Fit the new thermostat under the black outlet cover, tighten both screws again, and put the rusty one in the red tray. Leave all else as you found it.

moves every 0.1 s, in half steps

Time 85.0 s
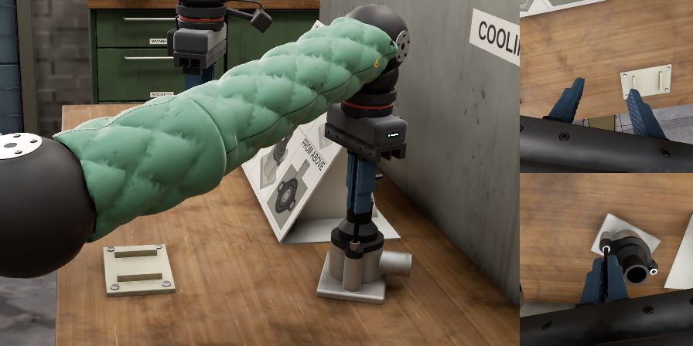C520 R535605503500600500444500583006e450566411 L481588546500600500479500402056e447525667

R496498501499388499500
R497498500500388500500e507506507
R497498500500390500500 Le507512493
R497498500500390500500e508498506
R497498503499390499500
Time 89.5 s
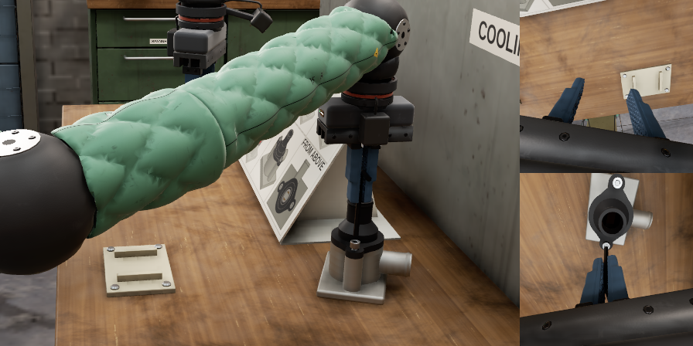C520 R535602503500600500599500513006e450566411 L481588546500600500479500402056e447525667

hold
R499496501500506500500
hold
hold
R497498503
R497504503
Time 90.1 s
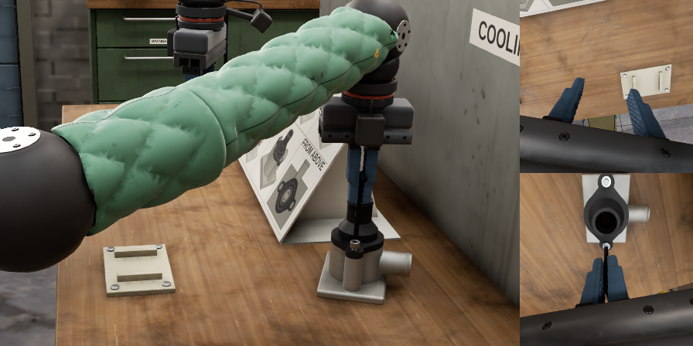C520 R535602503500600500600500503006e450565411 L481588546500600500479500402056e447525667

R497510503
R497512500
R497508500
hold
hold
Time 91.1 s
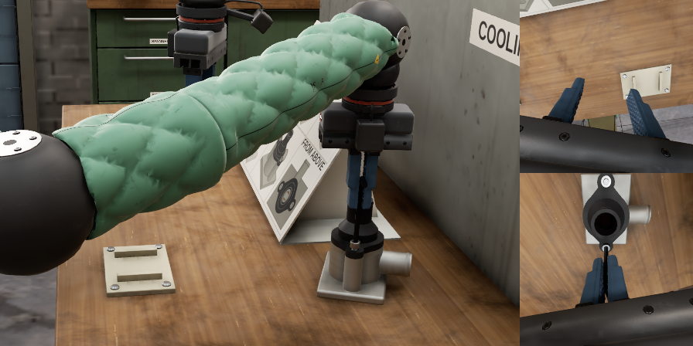C520 R535604503500600500600500503006e450566411 L482589546500600500479500402056e447525667

R496500501
R497506503
hold
R499500501
hold
hold
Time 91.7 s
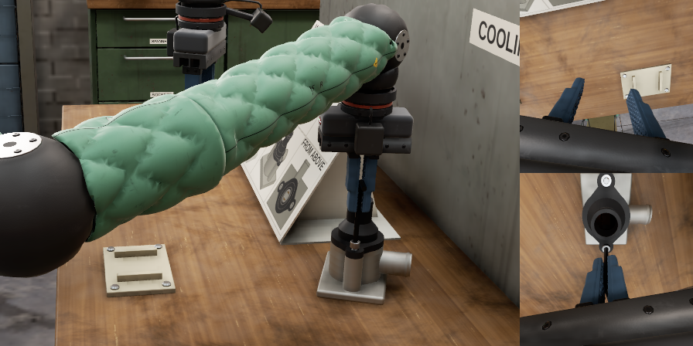C520 R535605503500600500600500503006e450566411 L481588546500600500479500402056e447525667

R497498500500478500500
R497498500500450500500
R499498501500420500500e508502506
R499498501499400499500
R499498501499392499500
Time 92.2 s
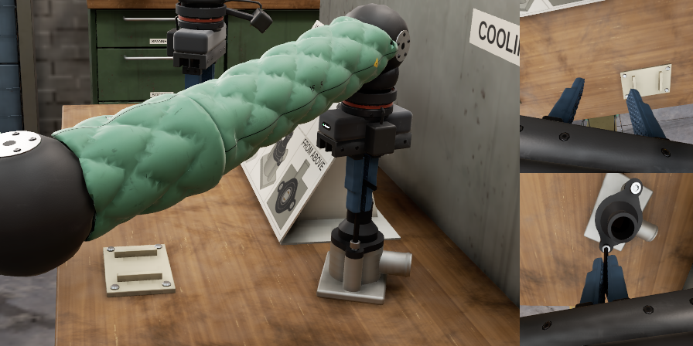C520 R535605503500600500585500552006e450566411 L481588546500600500479500402056e447525667

R499498501500388500500e508502506
R499498501500388500500
R499498501499390499500
R497498503499390499500
R497498503499390499500e508502506
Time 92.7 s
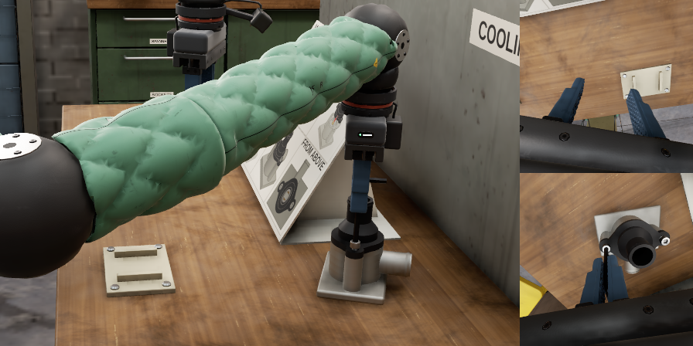C520 R535605503500600500502500600006e450567411 L481588546500600500479500402056e447525667

R499498501500386500500
R499498501500390500500
R499498501499390499500
R496498501499390499500e508500506
R496498501499388499500
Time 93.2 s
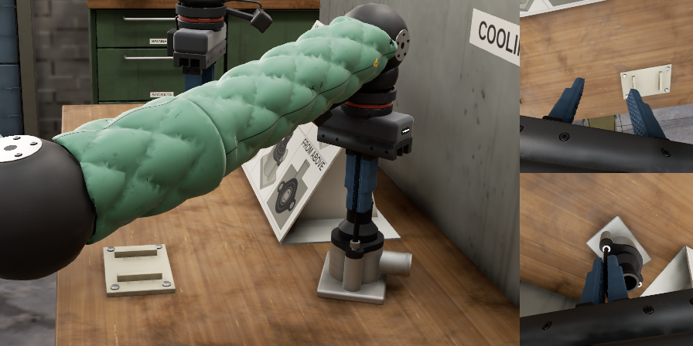C520 R535605503500600500416500554006e450566411 L481588546500600500479500402056e447525667

R496498501500388500500
R499498501500388500500
R499498501500390500500e510500508
R496498501499390499500
R496498501499388499500
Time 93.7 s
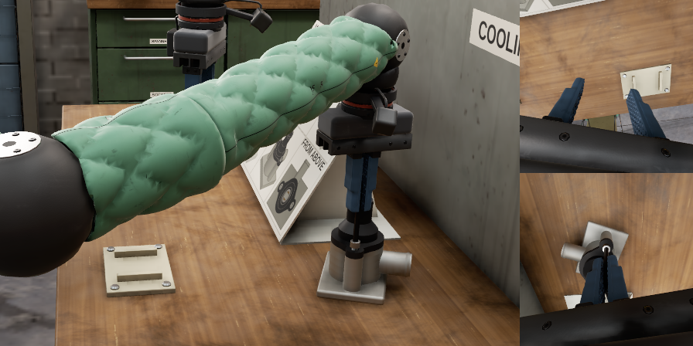C520 R535605503500600500410500457006e450566411 L481588546500600500479500402056e447525667

R497498500499390499500
R499498501500390500500e510500508
R497498500500388500500
R497498500499388499500
R497498500499390499500
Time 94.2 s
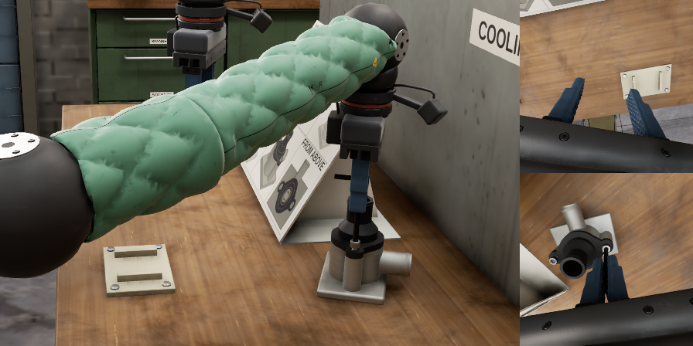C520 R535605503500600500489500401006e450566411 L481588546500600500479500402056e447525667

R499498501499390499500e510502508
R499498501500408500500
R499498501500432500500
R499492501500462500500
R499484501499488499500
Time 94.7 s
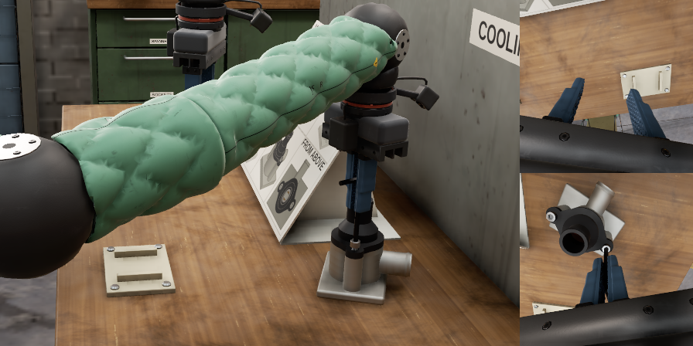C520 R535604503500600500557500418006e450566411 L481588546500600500479500402056e447525667

R499480501499534499500
R497482503499578499500
R497488503501604499500e508500506
R497490503500610500500e507496510
R497492500500610500500e505496506
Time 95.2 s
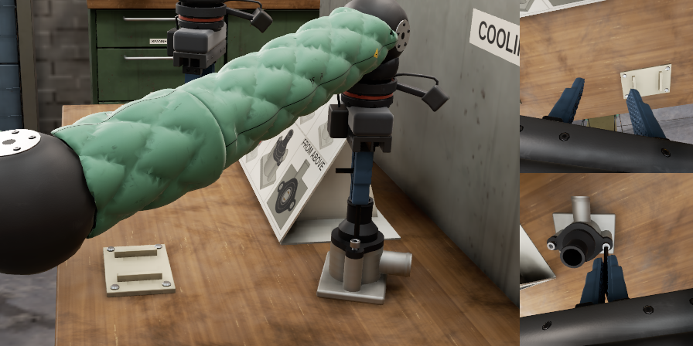C520 R535602503500600500495500400006e450565411 L481588546500600500479500402056e447525667

R497494503500610500500
R497494503500612500500
R497496503500612500500
R497496500500612500500e505500509
R497496500500610500500
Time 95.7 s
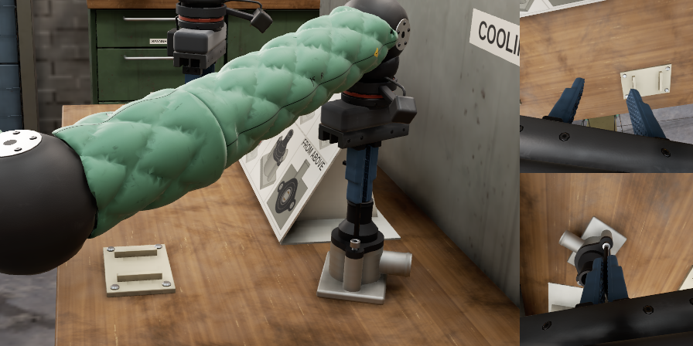C520 R535602503500600500413500451006e450565411 L481588546500600500479500402056e447525667

R497494503500610500500
R497498503500612500500
R499496501500612500500e507502507 Le506512492
R499496501500612500500
R497494503500612500500
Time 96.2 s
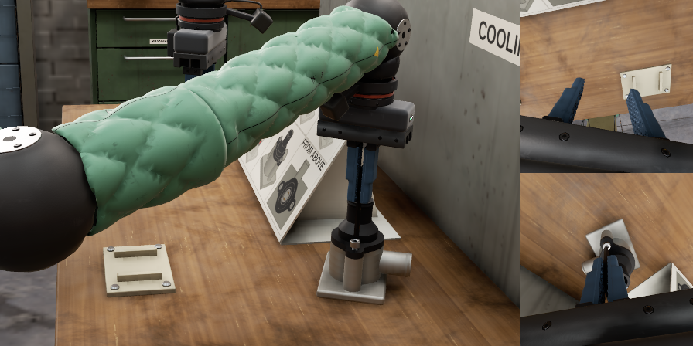C520 R535601503500600500412500547006e450565411 L481588546500600500479500402056e447525667

R497496503500610500500e507504507
R497496500500608500500
R497496500500610500500
R497498503500612500500e507502507 Le506514492
R497496503500612500500
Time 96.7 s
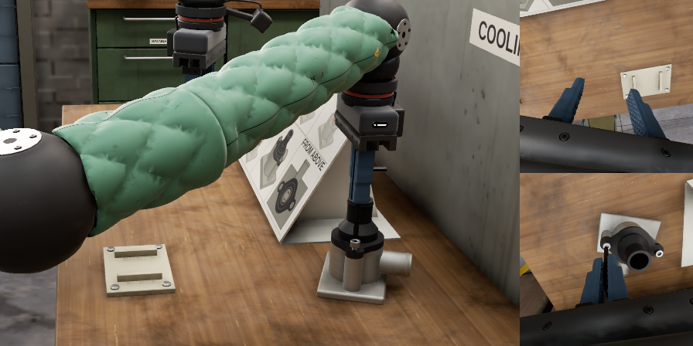C520 R535602503500600500493500600006e450565411 L481588546500600500479500402056e447525667

R499494501500610500500
R499496501500610500500e507502507
R497496503500610500500
R496496501500610497500
R496498501499610499500e507506507
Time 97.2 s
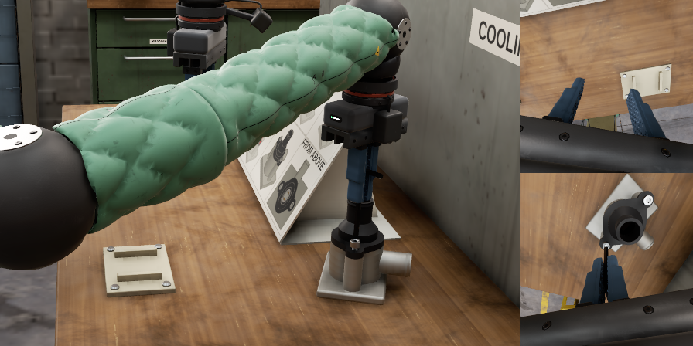C520 R535601503500600500580500559006e450565411 L481588546500600500479500402056e447525667

R497496500500598500500
R499494501500578500500
R497496503501552499500
R497496503
R497496500500504500500
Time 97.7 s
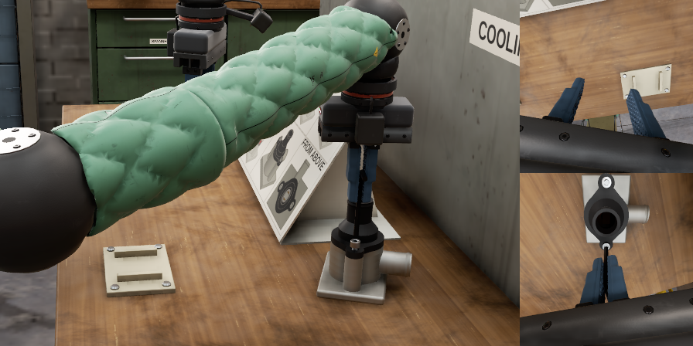C520 R535601503500600500600500503006e450565411 L481588546500600500479500402056e447525667

hold
hold
R497500503
R497504503500502500500
R499510501
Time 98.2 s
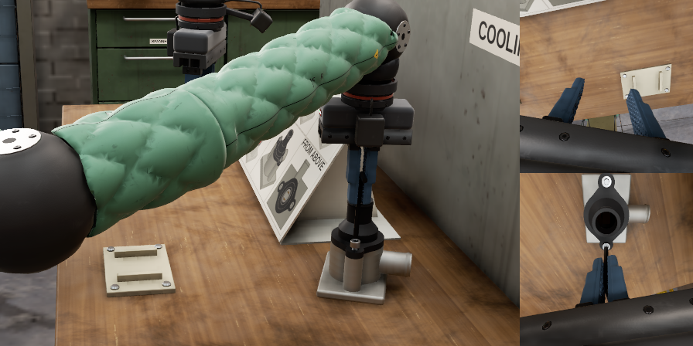C520 R535602503500600500600500503006e450565411 L481588546500600500479500402056e447525667

R497512500e508504506
R497510500e507504505
Re507504507
hold
hold
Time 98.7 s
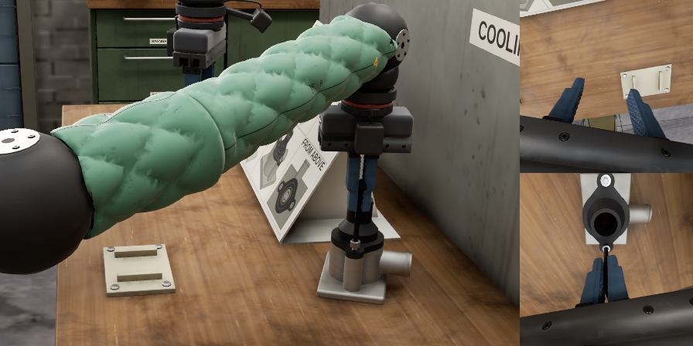C520 R535604503500600500600500502006e450565411 L481588546500600500479500402056e447525667

R497498503499496499500
R499498501499476499500
R499498501500452500500
R499498501500422500500
R499498501499398499500e510502508
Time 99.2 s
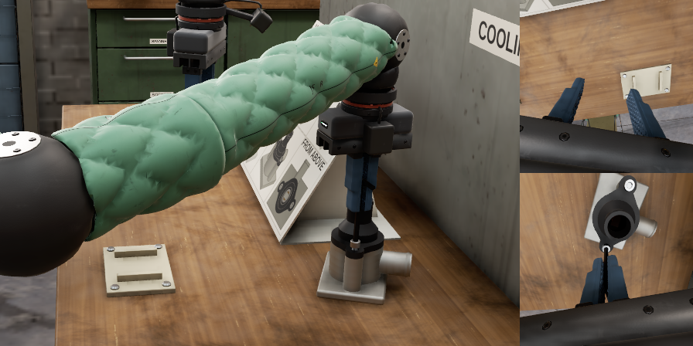C520 R535604503500600500590500544006e450566411 L481588546500600500479500402056e447525667

R499498501499388499500
R499498501500386500500
R499498501500384500500e510504508
R499498501499386499500
R497498503499386499500
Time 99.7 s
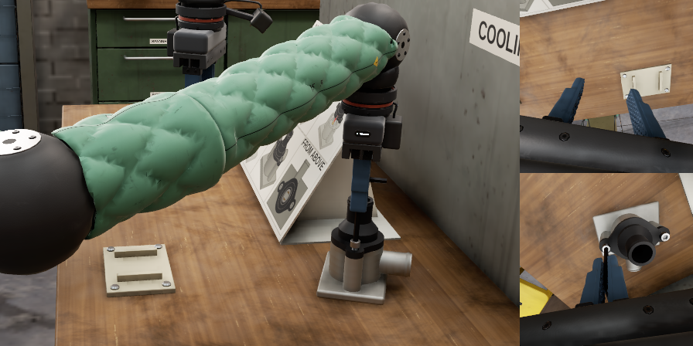C520 R535604503500600500509500600006e450566411 L481588546500600500479500402056e447525667

R497498503499388499500e510506508
R499498501500384500500
R497498500500384500500e508504506
R496498501500386500500
R496498501499386499500
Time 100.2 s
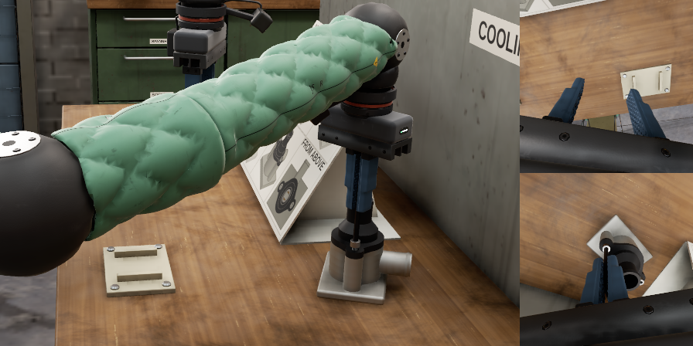C520 R535604503500600500419500559006e450566411 L481588546500600500479500402056e447525667

R497498503499386499500e510504508
R499498501499386501500
R499498501499384501500e510502508
R496498501499386499500
R496498501500386497500
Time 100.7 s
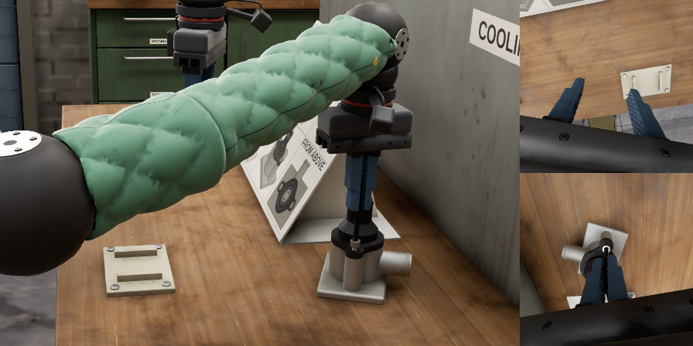C520 R535604503500600500409500460006e450566411 L481588546500600500479500402056e447525667

R497498500500388500500e508504506
R497498500499388501500
R497498500499386499500
R497498500499386499500e508502506
R497498500500390500500
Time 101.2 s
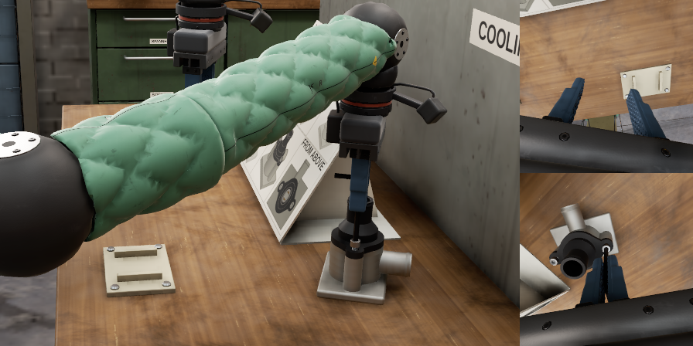C520 R535604503500600500486500401006e450566411 L481588546500600500479500402056e447525667

R499498501500412500500
R499496501500436500500
R499490501499466499500
R497482503499488499500
R497478503
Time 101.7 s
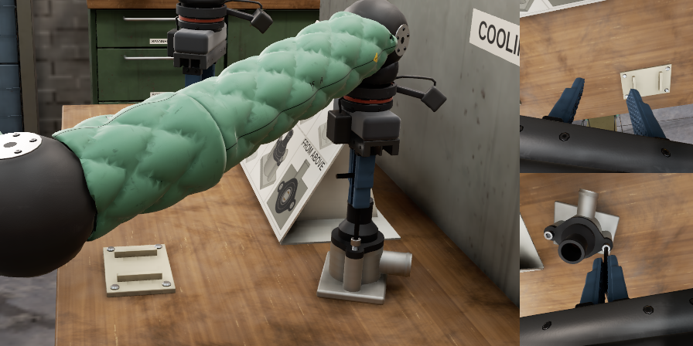C520 R535603503500600500526500403006e450566411 L481588546500600500479500402056e447525667

R497482503500500500500
R497488500
hold
hold
R497496503
R497490503
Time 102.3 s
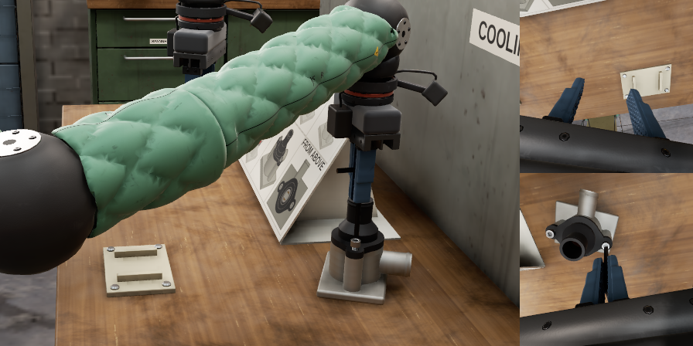C520 R535601503500600500526500403006e450565411 L481588546500600500479500402056e447525667

R497466503
R493440498e509482510
R475430482e492478494
R454440461e472486472 L501496499
R435460440e450496454 L525500486
